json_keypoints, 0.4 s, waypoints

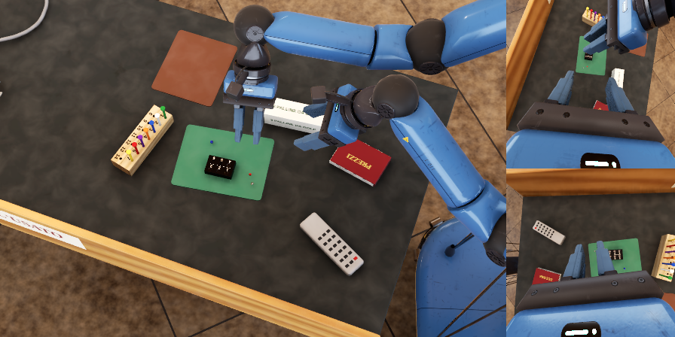R 673 -116 210, 6 57 -82, 99 -11 0, 24. L 557 -101 276, 63 -13 -77, -21 -98 -1, 60. Base. Camera 564 597 1631, 6 -41 -91, -100 -5 -4
{"right": {"points": [665.0, -184.3, 307.7, 650.8, -113.1, 209.7, 694.8, -118.1, 209.6]}, "left": {"points": [482.0, -84.9, 368.2, 548.7, -139.7, 275.8, 565.8, -61.6, 276.4]}, "base": [0.0, 0.0, 0.000]}

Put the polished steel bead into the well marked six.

{"right": {"points": [665.1, -183.9, 213.4, 650.8, -112.8, 115.3, 694.8, -117.8, 115.3]}, "left": {"points": [481.9, -84.4, 274.1, 548.8, -139.3, 181.8, 565.9, -61.2, 182.4]}, "base": [0.0, -0.2, 0.000]}
